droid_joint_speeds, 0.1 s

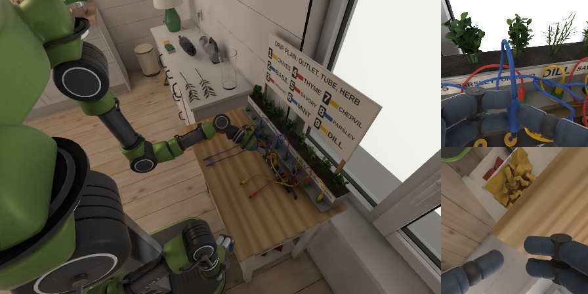R joints -6 -40 143 -18 -103 -45, 271 -211 841, 44 22 -87, 52 73 45, 18, tips 0 -18 129, 12 17 130, -12 17 131. L joints -1 -4 105 58 -64 41, 615 101 892, 87 -20 -45, -25 -97 -7, 3, tips 0 10 126, 12 -11 129, -12 -11 130. Torso joints 600. Base. Camera 243 -390 1608, 18 62 -77, 92 -38 -9

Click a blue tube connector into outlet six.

[0.01, 0.00, 0.00, 0.00, 0.00, -0.01, 0.86, 0.000, 0.000, 0.000, 0.000, 0.000, 0.000, 0.000, 0.000, 0.000, -0.04, 0.00, -0.82, 1.39, 0.50, -2.04, 1.00, 0.000, 0.000, 0.000, 0.000, 0.000, 0.000, 0.000, 0.000, 0.000, 0.000, 0.000, 0.000, 0.00]
